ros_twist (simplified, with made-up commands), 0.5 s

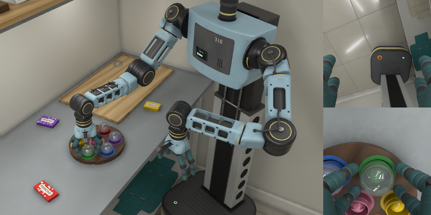R 575 -193 49, 0 0 -100, 89 -46 0, 49, tips 18 -33 131, 19 32 131, -19 32 131, -19 -32 131. L 411 151 135, 0 0 -100, 0 -100 0, 112, tips 19 66 131, 19 -66 131, -19 -66 131, -19 66 131. Base. Camera 1042 808 1051, -52 -61 -59, -77 64 2

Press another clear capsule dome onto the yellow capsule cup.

right_twist: {linear: {x: -0.006, y: -0.004, z: 0.058}, angular: {x: 0.00, y: 0.00, z: 0.00}}
right_gripper: {position: 0.049}
right_thumb: {thumb_x: 0.000, thumb_y: 0.000, thumb_z: 0.000}
right_index: {index_x: 0.000, index_y: 0.000, index_z: 0.000}
right_middle: {middle_x: 0.000, middle_y: 0.000, middle_z: 0.000}
right_ring: {ring_x: 0.000, ring_y: 0.000, ring_z: 0.000}
left_twist: {linear: {x: 0.000, y: 0.000, z: 0.000}, angular: {x: 0.00, y: 0.00, z: 0.00}}
left_gripper: {position: 0.112}
left_thumb: {thumb_x: 0.000, thumb_y: 0.000, thumb_z: 0.000}
left_index: {index_x: 0.000, index_y: 0.000, index_z: 0.000}
left_middle: {middle_x: 0.000, middle_y: 0.000, middle_z: 0.000}
left_ring: {ring_x: 0.000, ring_y: 0.000, ring_z: 0.000}
cmd_vel: {linear: {x: 0.000, y: 0.000}, angular: {z: 0.000}}
